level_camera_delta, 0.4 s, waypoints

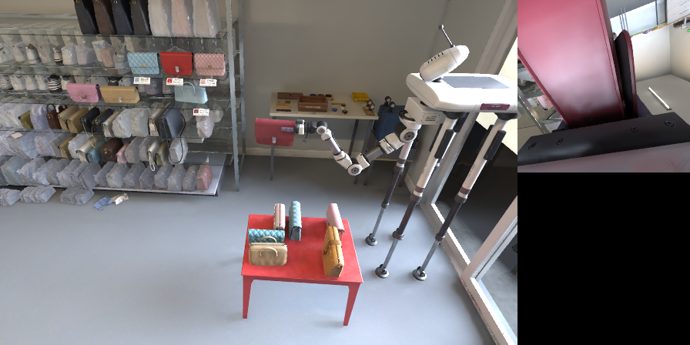R 154 804 1559, -99 5 16, -16 -6 -99, 64. Base. Camera 1969, 0 59 81, 100 -1 0

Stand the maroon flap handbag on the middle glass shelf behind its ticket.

R500499500500500501490 B513472500
